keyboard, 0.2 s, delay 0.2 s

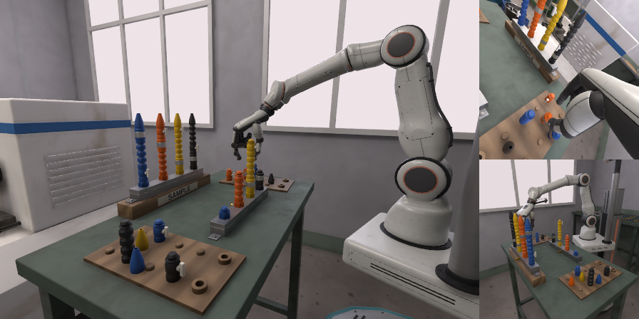R 30 177 951, 0 100 -1, -100 0 3, 23, tips 21 36 177, 21 98 178, 9 62 105, -14 57 94, -30 56 85. Base. Camera 1108, 0 20 98, 100 -1 0

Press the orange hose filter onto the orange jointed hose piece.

> d1 f1
